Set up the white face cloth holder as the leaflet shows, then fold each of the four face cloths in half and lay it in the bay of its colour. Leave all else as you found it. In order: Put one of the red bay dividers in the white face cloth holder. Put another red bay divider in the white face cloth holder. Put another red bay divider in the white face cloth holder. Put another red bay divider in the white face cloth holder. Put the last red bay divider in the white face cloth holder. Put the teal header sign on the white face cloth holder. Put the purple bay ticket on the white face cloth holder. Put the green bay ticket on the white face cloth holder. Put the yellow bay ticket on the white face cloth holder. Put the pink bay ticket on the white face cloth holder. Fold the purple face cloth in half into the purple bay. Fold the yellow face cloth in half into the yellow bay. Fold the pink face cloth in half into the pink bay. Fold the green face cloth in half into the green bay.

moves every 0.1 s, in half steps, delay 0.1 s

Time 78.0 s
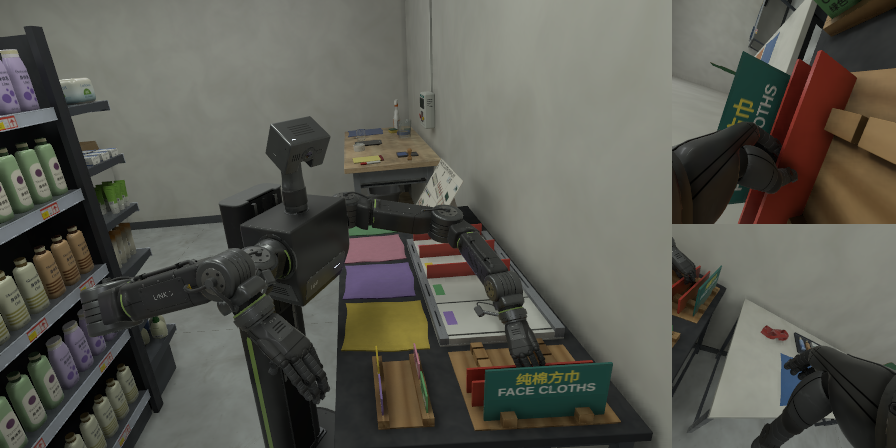C522 R473616381500600500586500449081t513490603i518589604m503590605r489590602l476588586e386597416 L595682448537592489528500596000t514466604i519452606m503455605r490458602l477458592e570624544

L499438511
L498428524
L501440553
L501458576e510472574
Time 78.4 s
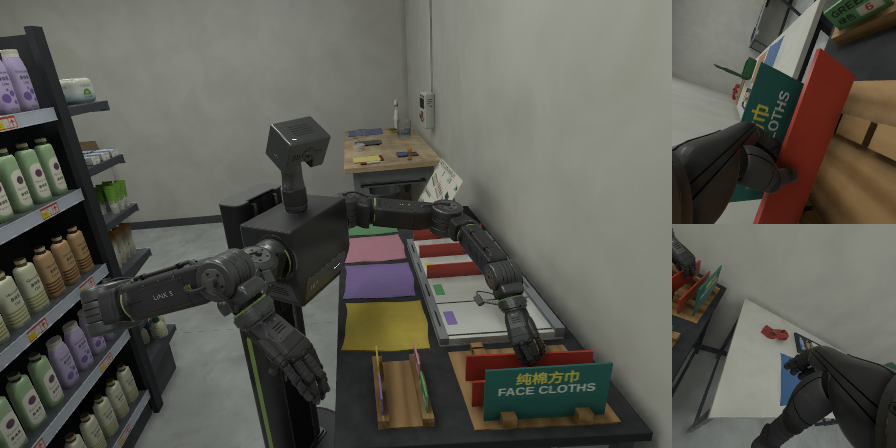C522 R473616381500600500586500449081t513490603i518589604m503590605r489590602l476588586e386597416 L595673450537592489528500596000t514466604i519452606m503455605r490459602l477458592e570620547

L502478595
L501490601
L501498606
L501500606t501469483
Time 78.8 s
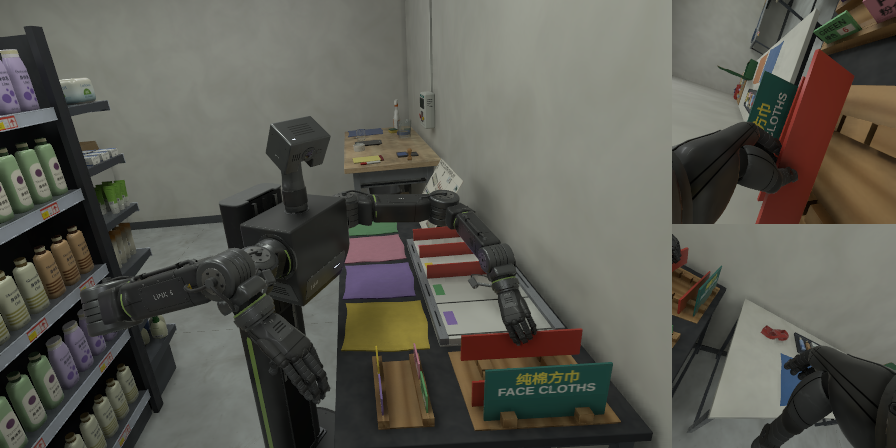C522 R473616381500600500586500449081t513490603i518589604m503590605r489590602l476588586e386596416 L596669464537592489528500596000t515466604i519452606m503456605r490459602l477458592e572616560

L500500607
L500500607
L501500610
L501500610e470492595
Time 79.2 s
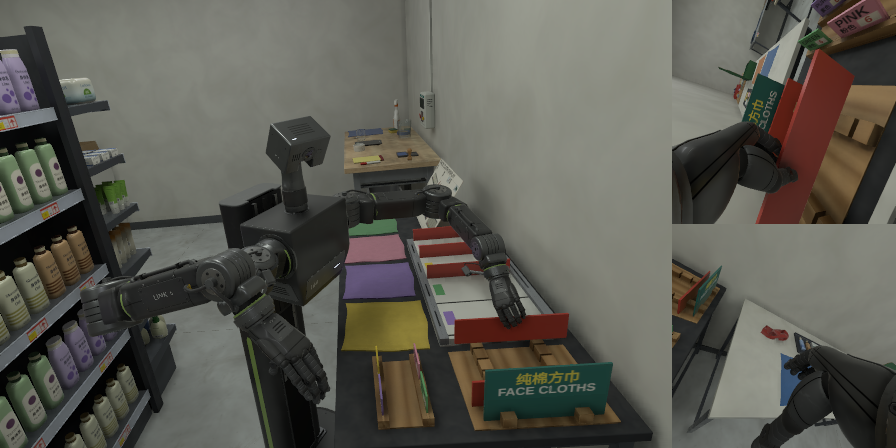C522 R473616381500600500586500449081t513490603i518589604m503590605r489590602l476588586e386596416 L596669480537592489528500596000t514466605i519452606m503456605r490459602l477458592e570616576

L501500610
L501500610
L501502610t500469483i497521490
L501502610
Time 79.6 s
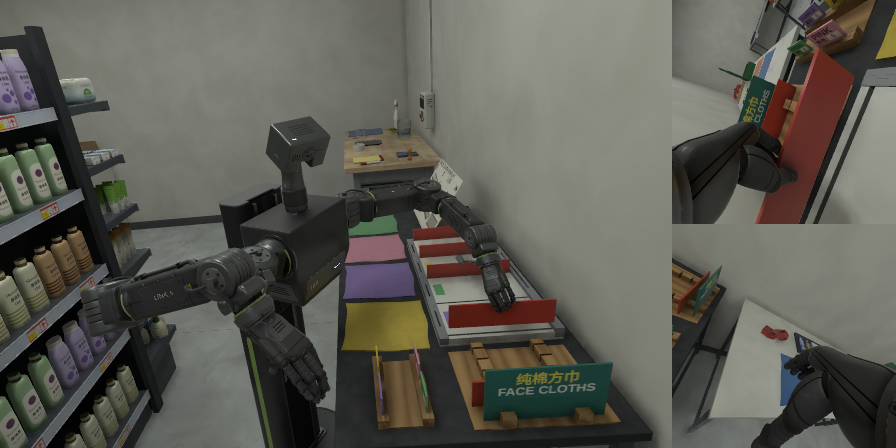C522 R473616381500600500586500449081t513490603i518589604m503590605r489590602l476588586e386597416 L596669498537592489528500596000t514466605i519452606m503456605r490459602l477458592e564615591

L501502610
L501500610
L501500610
L502502608
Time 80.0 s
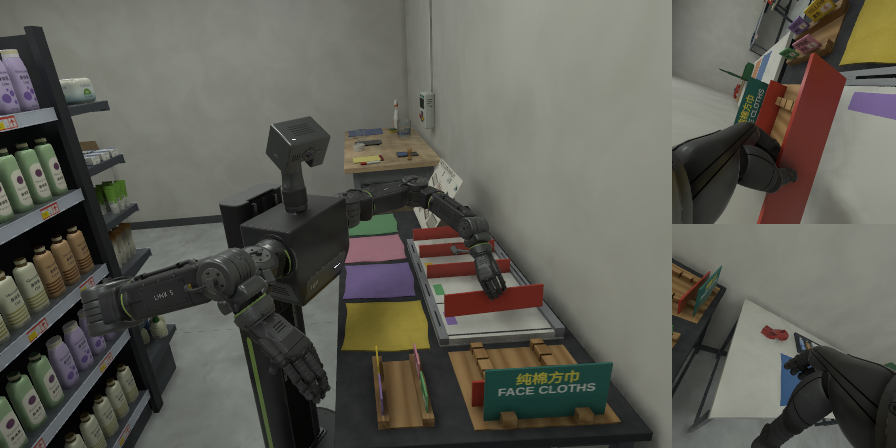C522 R473616381500600500586500449081t513490603i518589604m503590605r489590602l476588586e386597416 L597669515537592489528500596000t514466604i517452606m503456605r490460602l477458592e556615604

L501504606
L500508603500498500500
L501510590t499470484
L500510571
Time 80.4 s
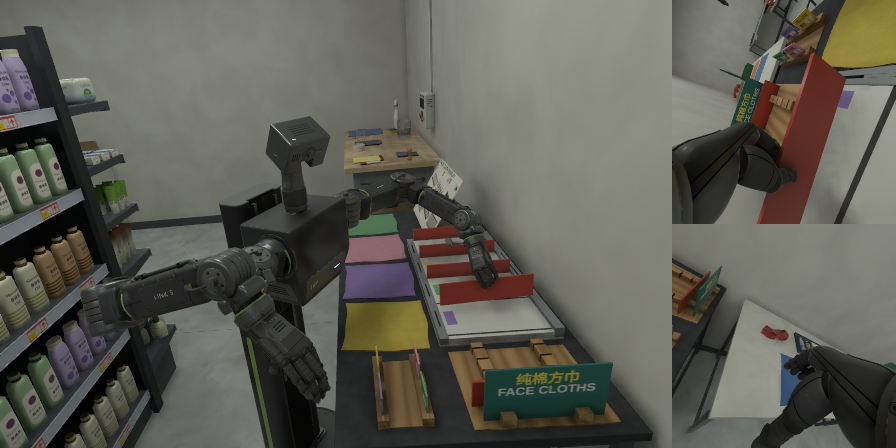C522 R474616381500600500586500449081t513490603i518589604m503590605r489590602l476588586e386597415 L597670532537592489528500596000t514466604i517452606m503456605r490460602l477458592e547614615

L501506544
L499502522
hold
hold
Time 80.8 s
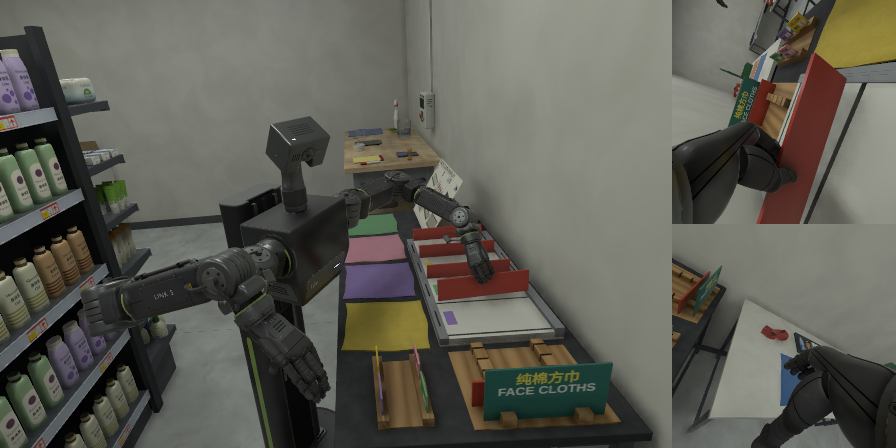C522 R474616381500600500586500449081t513490603i518589604m503590605r489590602l476588586e386597415 L597672539537592489527500596000t514466605i517452606m503456605r490460602l477458592e542613619

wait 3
L498498499
L496498498
hold
Lt498470484m501507497r500504498
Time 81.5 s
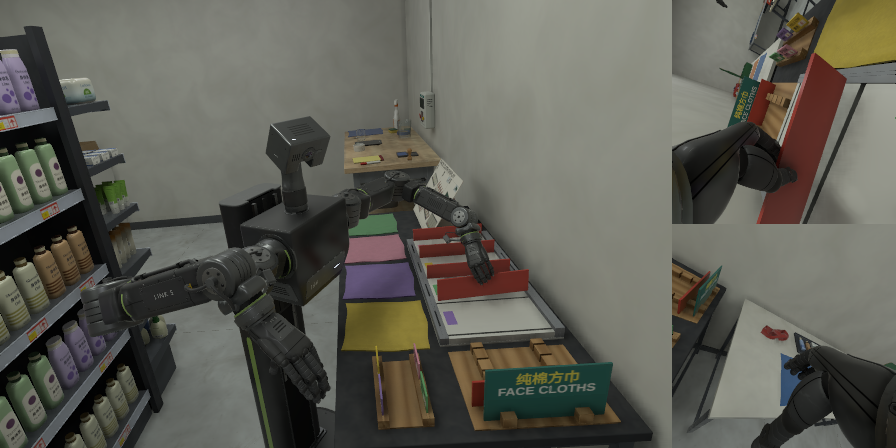C522 R474616381500600500586500449081t513490603i518589604m503590605r489590602l476588586e386597415 L597672539537592489527500596000t514466605i517452606m503456605r490460602l477458592e542613619

hold
hold
L499500502503502499500
L497502501504506500500
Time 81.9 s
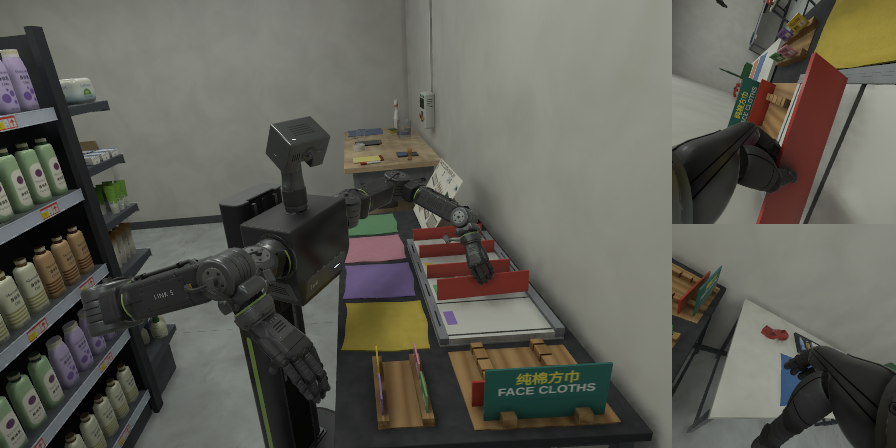C522 R474616381500600500586500449081t513490603i518589604m503590605r489590602l476588586e386597415 L597672539537592489527500596000t513466605i517452606m503456605r489460602l477458592e542613619

L497502501509510500500
L498504499512512500500
L500504500512512500500
L500502500510510499500
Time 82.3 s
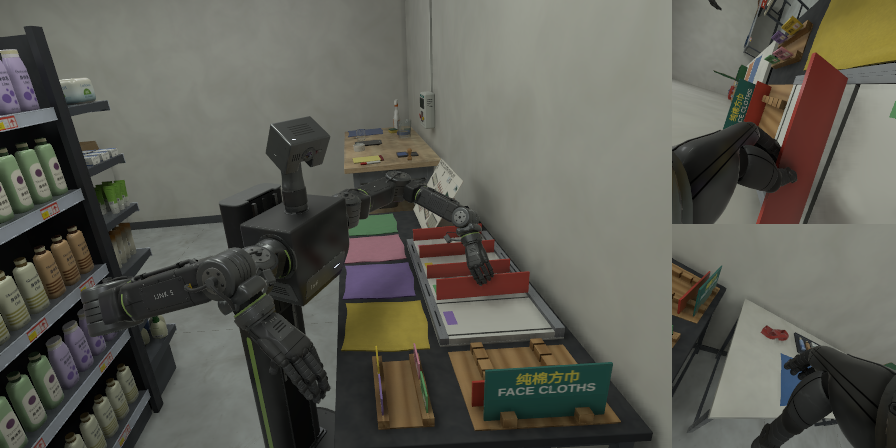C522 R474616381500600500586500449081t513490603i518589604m503590605r489590602l476588586e386597415 L597672539536593492531496595000t513466605i517452606m503456605r489460602l477458592e543613618

hold
hold
L497498501
hold
